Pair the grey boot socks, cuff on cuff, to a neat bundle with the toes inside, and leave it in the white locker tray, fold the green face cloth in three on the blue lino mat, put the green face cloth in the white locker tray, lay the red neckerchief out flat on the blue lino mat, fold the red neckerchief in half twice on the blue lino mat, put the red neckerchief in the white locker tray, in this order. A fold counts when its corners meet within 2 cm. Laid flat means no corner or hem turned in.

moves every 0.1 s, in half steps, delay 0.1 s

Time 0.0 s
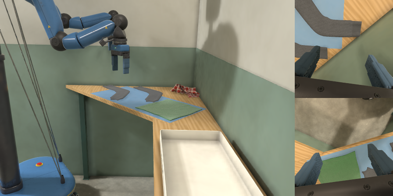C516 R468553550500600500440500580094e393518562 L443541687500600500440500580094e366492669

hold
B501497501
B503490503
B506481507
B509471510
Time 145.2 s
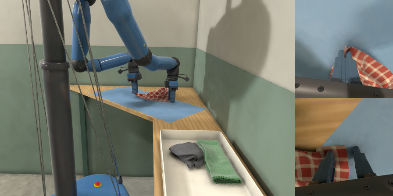C516 R540609611501600500513500401039e495533547 L483601627508600497535500594002e407551594

R496504511
R498504509
hold
hold
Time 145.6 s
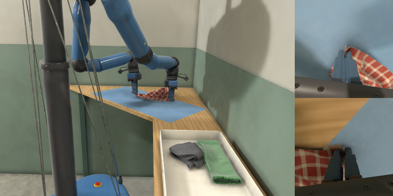C516 R540609614501600500513500401011e496531549 L483601627508600497535500594002e407551594

hold
R500504500498500500495
R500504500498500500495
R500504498500500502495
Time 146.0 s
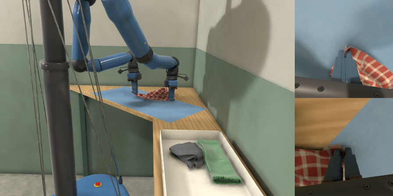C516 R540609614501600500513500401011e496530550 L483601627508600497535500594002e407551594

hold
R500504498
R500504498498500500500
hold
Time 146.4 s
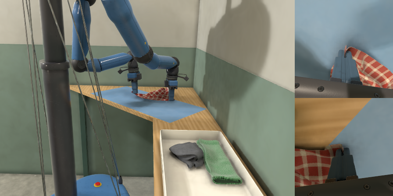C516 R540609614500600500513500401003e496530550 L483601627508600497535500594002e407551594

hold
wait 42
R500492498
R500468498
R500462500500500500495
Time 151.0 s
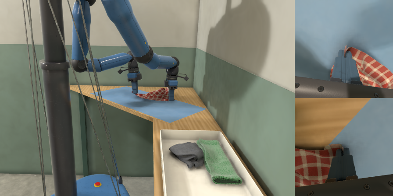C516 R539608614500600500513500401003e496530550 L484601627508600497535500594002e407551594

R500478498
hold
R500500500
hold
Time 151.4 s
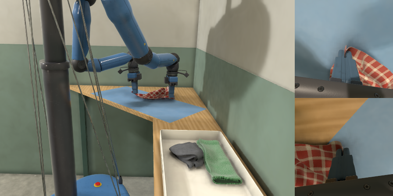C516 R539603614500600500513500401002e495532548 L484601627508600497535500594002e407551594

hold
hold
R502482489500516500500 L507484505504508499500
R501464477500532500500 L515468511506514499500
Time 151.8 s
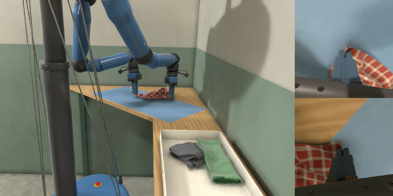C516 R540603614500600500513500401002e495531549 L484601627508600497535500594002e407551594

R502460473500536500500 L519464512506514499500
R502462473500536500500 L519464512505514497500
R502462473498536500500 L517464513507516496500
R503462475498536500500 L518464515508516498500
